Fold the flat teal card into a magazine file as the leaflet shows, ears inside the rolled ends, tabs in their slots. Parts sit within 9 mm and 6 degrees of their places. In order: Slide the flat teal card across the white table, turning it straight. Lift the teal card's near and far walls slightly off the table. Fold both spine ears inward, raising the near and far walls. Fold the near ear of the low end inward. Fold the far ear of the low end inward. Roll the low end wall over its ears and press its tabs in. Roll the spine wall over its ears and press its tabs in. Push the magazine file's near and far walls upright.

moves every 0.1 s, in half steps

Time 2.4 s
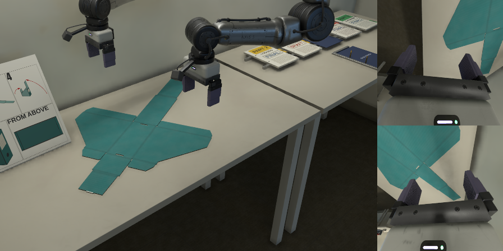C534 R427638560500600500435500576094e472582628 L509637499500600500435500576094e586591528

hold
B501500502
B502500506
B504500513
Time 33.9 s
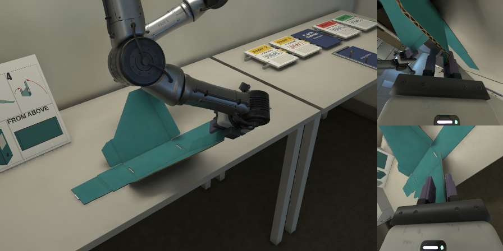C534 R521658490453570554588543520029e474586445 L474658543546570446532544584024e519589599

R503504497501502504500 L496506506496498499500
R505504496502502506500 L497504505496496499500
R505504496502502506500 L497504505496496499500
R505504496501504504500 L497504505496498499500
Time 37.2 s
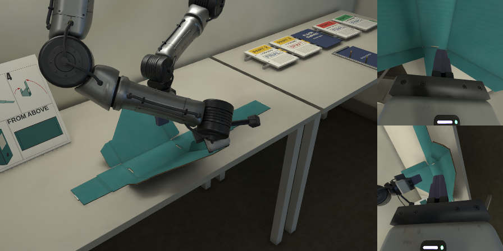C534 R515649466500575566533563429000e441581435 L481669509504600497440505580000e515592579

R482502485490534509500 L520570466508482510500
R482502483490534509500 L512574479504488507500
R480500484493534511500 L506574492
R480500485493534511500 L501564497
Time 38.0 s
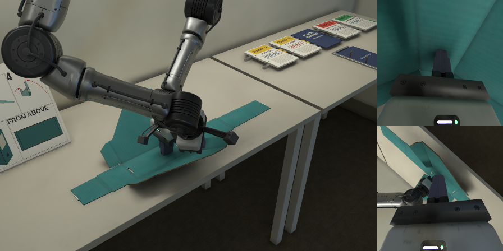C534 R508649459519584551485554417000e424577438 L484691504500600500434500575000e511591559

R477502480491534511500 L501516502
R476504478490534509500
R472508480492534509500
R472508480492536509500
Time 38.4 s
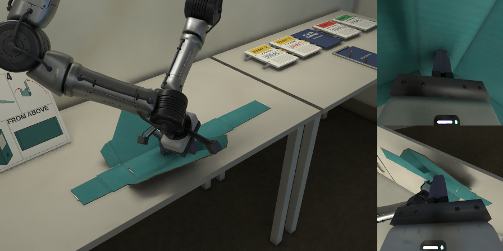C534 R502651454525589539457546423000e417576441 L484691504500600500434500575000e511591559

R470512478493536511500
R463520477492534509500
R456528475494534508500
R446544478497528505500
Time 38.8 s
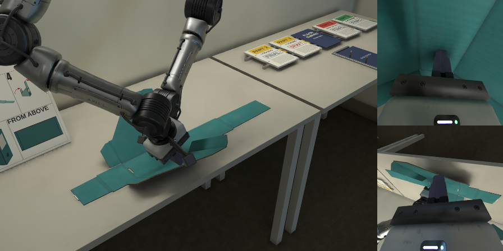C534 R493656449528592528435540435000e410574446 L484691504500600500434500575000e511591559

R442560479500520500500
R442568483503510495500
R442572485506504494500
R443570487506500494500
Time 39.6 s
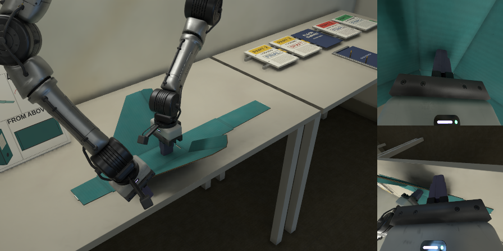C534 R475679445536588531434547442000e410575449 L484691504500600500434500575000e511591559

hold
hold
R497500499
R498502501
R498514513
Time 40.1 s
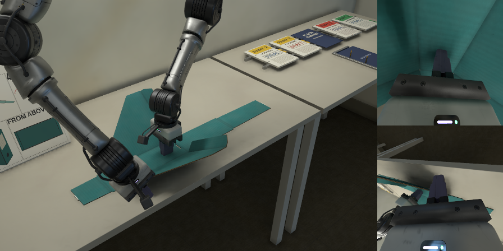C534 R475680445536588531434547442000e410575449 L484691504500600500434500575000e511591559

R497528524
R497536530
R497534530
R494522527
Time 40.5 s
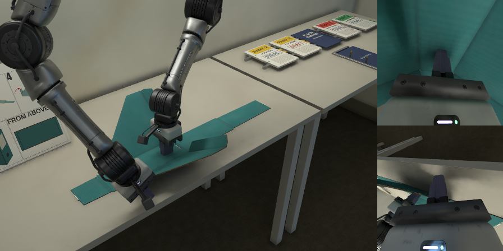C534 R474687452536588531434547442000e413579453 L484691504500600500434500575000e511591559

R489508523
R480492523
R477480525
R471476528
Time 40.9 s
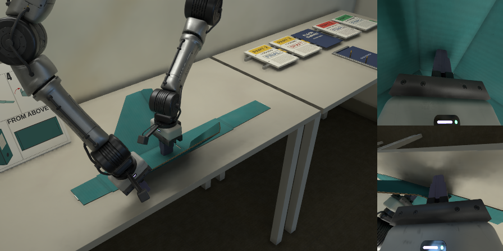C534 R471685458536588530434547442000e410578456 L484691504500600500434500575000e511591559

R471476533
R473482534
R477486533
R483492533
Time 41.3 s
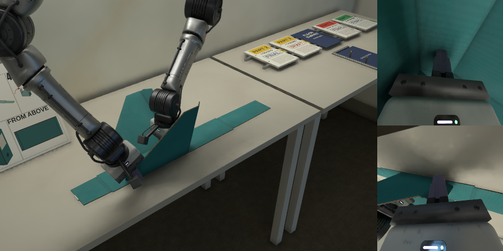C534 R465681465536588530434547442000e403574458 L484691504500600500434500575000e511591559

R489496531
R492498528
R494498527
R494500527
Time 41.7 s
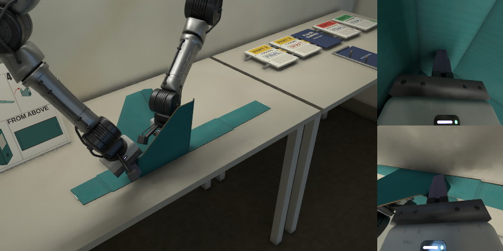C534 R464681469536589530434547442000e401573462 L484691504500600500434500575000e511591559

R495500523
R495500516
R496500508
R484502497
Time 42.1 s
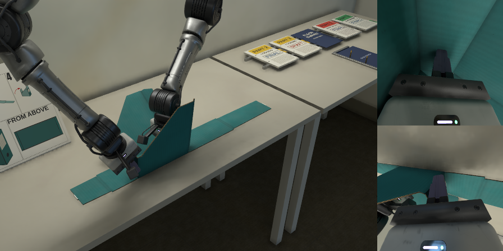C534 R463681471536589530433547442000e400573463 L483691504500600500434500576000e511591559

R469502483
R453502471
R443504475
R430506500
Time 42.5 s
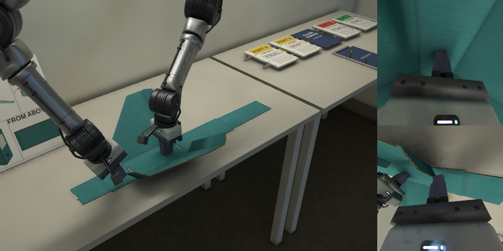C534 R452682467536588530434547442000e397569458 L483691504500600500434500576000e511591559

R428504524
R453502522
R485500505
hold
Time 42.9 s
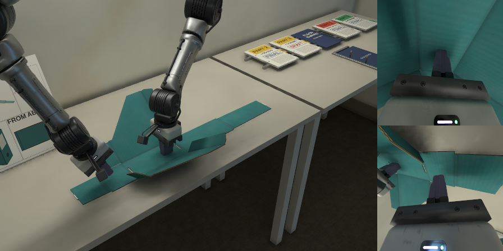C534 R444682471536588530434547442000e394567460 L483691504500600500434500576000e511591559

hold
R467502534
R437502569
R421502587
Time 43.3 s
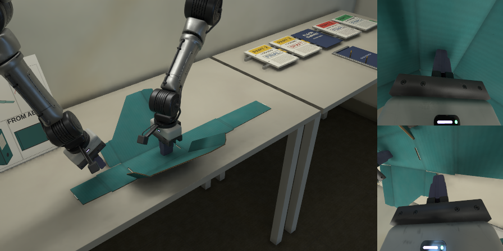C534 R435682481536588531434547442000e391565464 L483691504500600500434500576000e511591559

R432504580500500500500
R450510578
R476516573
R506520561
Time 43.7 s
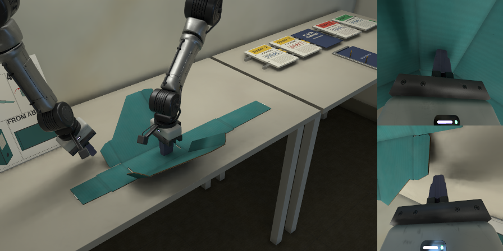C534 R427684496536588531434547442000e389565479 L483691504500600500434500576000e511591559

R526522546
R529516518
R523506492
R520492477
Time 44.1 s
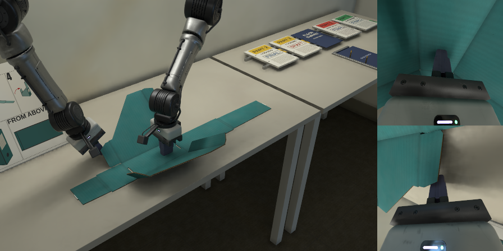C534 R433687501535588531434547442000e393568481 L483691504500600500434500576000e511591559

R523482473
R527476468
R530476465
R531480467
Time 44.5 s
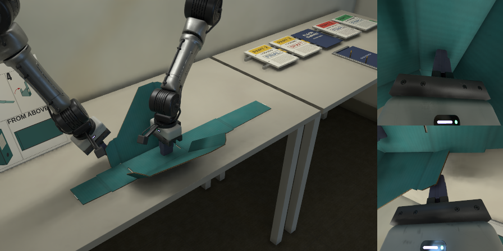C534 R438683495536588531434547442000e391566474 L483691504500600500434500576000e511591559

R529486474
R529492480
R530496484
R528498489
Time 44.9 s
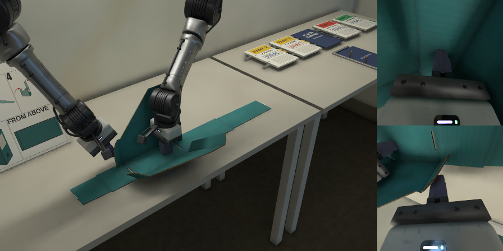C534 R444681490535588531433547442000e391567475 L483691504500600500434500575000e511591559

R526498489
R525500492
R521500493
R517500494
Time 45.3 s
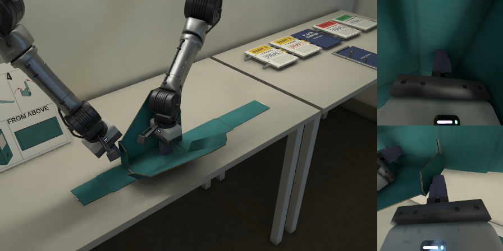C534 R447681489535588531433547442000e392568475 L484691504500600500434500575000e511591559

R510500492
R494500483
R479502473
R477502480
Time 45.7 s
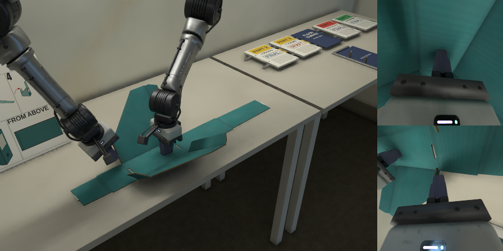C534 R445681485535588531433547442000e392567472 L484691504500600500434500575000e511591559

hold
hold
hold
R491492465496500506540
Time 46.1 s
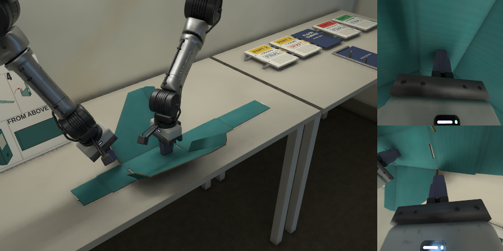C534 R445681485535588531433547442000e392567471 L484691504500600500434500575000e511591559

R482486432491500511540
R472484416488500515540
R467486420486500515540
R453496421483500518540
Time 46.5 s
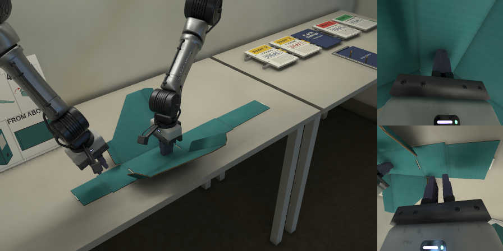C534 R438678467525594522429533438018e388563468 L484691504500600500434500575000e511591559

R436506422482500521540
R427512425478500524532
R422514429477500527500
R424514435479500526500
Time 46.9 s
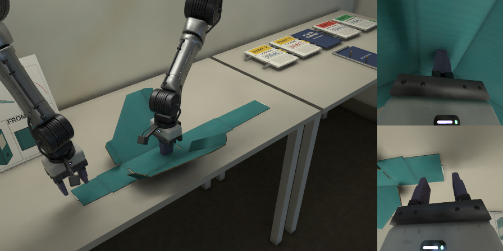C534 R425680453510599508425513435049e387562468 L484691504500600500434500575000e511591559

R429512439480500523500
R455508460488500515500
R480504485496500506500
R494502496
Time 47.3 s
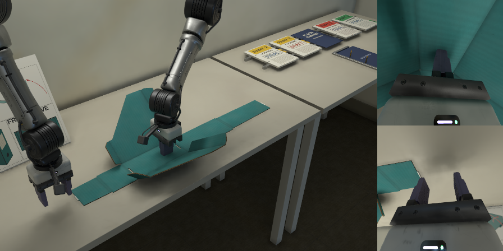C534 R414682444498600499425498434054e388562468 L484691504500600500434500575000e511591559

R498502501498500501500
R500500500
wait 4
R497500499
hold
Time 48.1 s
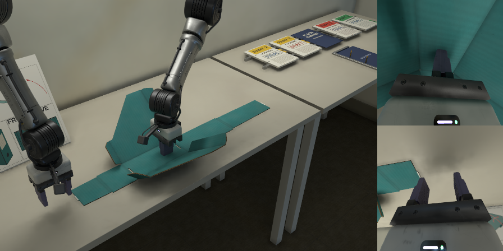C534 R414682444498600498425497434054e388563469 L484691504500600500434500575000e511591559

hold
R499498498
hold
R500516500
R504544501
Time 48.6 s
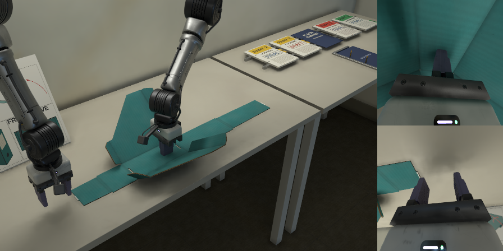C534 R414683444498600498425497434054e389563469 L484691504500600500434500575000e511591559

R509554501
R508540504
R506522506
R506508506
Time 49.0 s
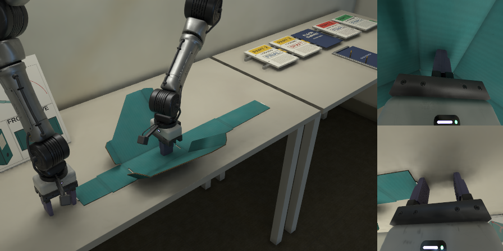C534 R416692445498600498425498434054e395570469 L484691504500600500434500575000e511591559

R509506508
R514506510
R515500512
R515490512
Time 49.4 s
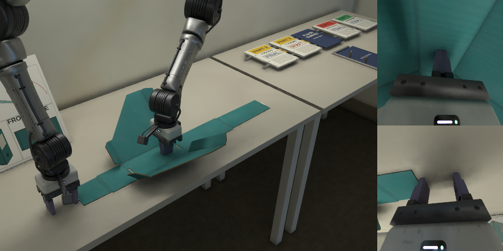C534 R417691445498600498425497434053e395570470 L484691504500600500434500575000e511591559

R506474506
R512460511
R516454516
R521454520
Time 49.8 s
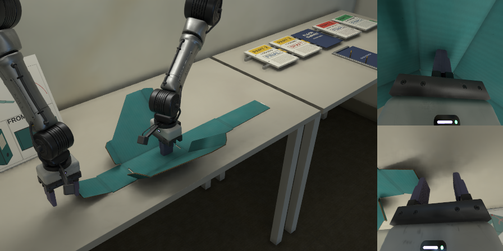C534 R418685447497600498425496434052e390566473 L484691504500600500434500575000e511591559

R527458525
R530462528
hold
R497514499
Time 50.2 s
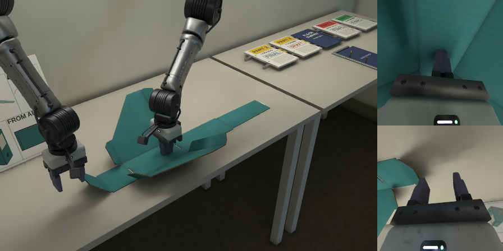C534 R423676450497600498425497434052e386561477 L484691504500600500434500575000e511591559

R477534482
R470534474
R471534476502500499500
R476540478503500497500
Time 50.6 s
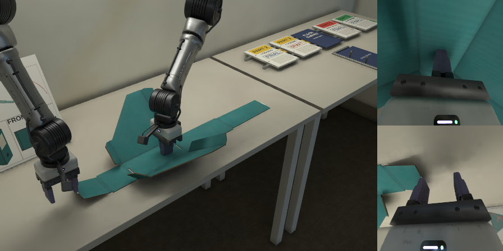C534 R417683446498600499425498434054e389564471 L484691504500600500434500575000e511591559

R485538486
R494522494
R497508499
hold
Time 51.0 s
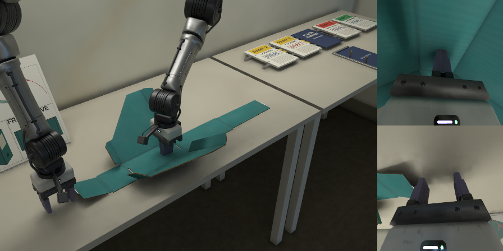C534 R415689444500600500425500434054e393567467 L484691504500600500434500575000e511591559

R497500499
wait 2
R506506506506500494500
R515510512511500488500
R516502510515498482500
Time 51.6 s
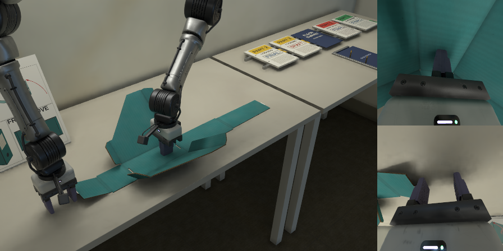C534 R417690446504600504425506434054e393567464 L484691504500600500434500575000e511591559

R515490512518498479500
R512474511518500479500
R518464517520502479500
R524462522518500479500
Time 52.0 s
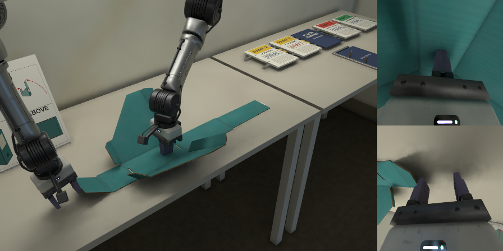C534 R420685449520597517428526436054e392562453 L484691504500600500434500575000e511591559

R530466526516500480500
R533470529512500485500
R533476529508500493500
R533484529505500496500
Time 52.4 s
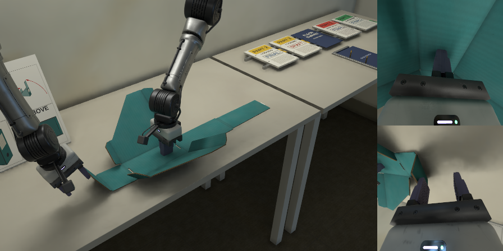C534 R427678455529592526431540439054e389559453 L484691504500600500434500575000e511591559

R533496529
R527516523
R518534517498500501500
R506544506496500506500
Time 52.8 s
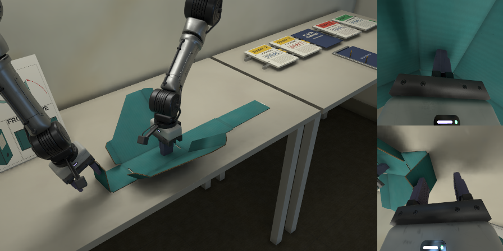C534 R432680459530591527432541439054e391562455 L484691504500600500434500575000e511591559

R500542500494500508500
R502516499497500503500
R506488504501500497500
R512470511504500494500
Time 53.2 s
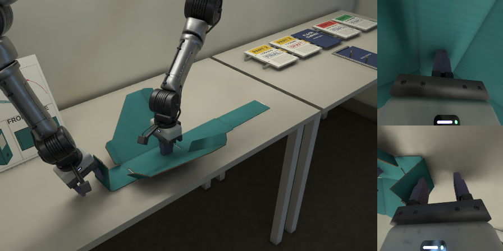C534 R434685460528593525431538439054e393565456 L484691504500600500434500575000e511591559

R521462518506500492500
R527460523508500491500
R532462527508500491500
R536464532506500494500
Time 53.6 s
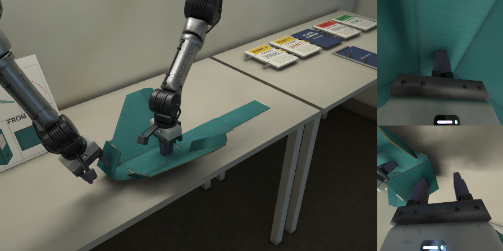C534 R439676465534589530433545441054e390561455 L484691504500600500434500575000e511591559

R539470534504500494500
R542478537504500494500
R544486538
R541494535501500497500
